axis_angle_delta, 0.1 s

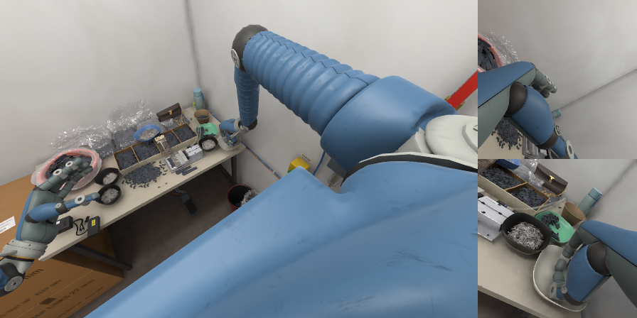R 772 -483 6, 8 -1 -100, 100 -2 8, 0, tips 30 60 176, 33 89 178, 11 69 107, -19 67 94. L 682 174 290, 8 -99 13, -100 -8 -3, 154, tips 26 17 196, 37 -167 199, 7 -168 200, -22 -169 194. Camera 85 -47 816, 51 -39 -77, -60 -80 1

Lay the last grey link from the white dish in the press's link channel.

right position: -0.1 0.0 -0.1; rotation: -0.32 0.89 0.33 0.2; gripper: 0.1; thumb: 0.0 0.3 -0.1; index: 0.0 -0.3 -0.1; middle: 0.0 0.0 -0.2; ring: 0.0 0.0 -0.1
left position: 0.0 0.0 0.0; rotation: -0.06 -0.95 0.30 0.1
